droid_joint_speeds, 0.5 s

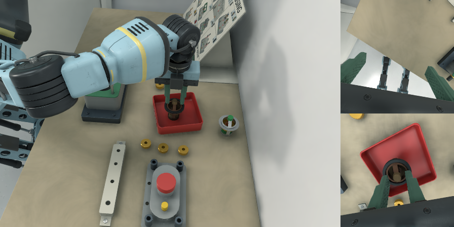R joints -14 129 51 80 115 -89 -47, 569 -416 81, 1 0 -100, 92 -38 1, 30. L joints 155 20 -79 85 -62 112 -107, 471 82 233, 0 0 -100, 0 -100 0, 110. Torso joints 273. Base. Camera 338 -941 661, 26 61 -75, 94 -33 5

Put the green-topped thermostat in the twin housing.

[-0.14, 0.16, 0.02, -0.70, 0.04, -0.16, -0.50, 0.73, 0.00, 0.00, 0.00, 0.00, 0.00, 0.00, 0.00, 0.00, 0.000, 0.000, 0.000, 0.000]
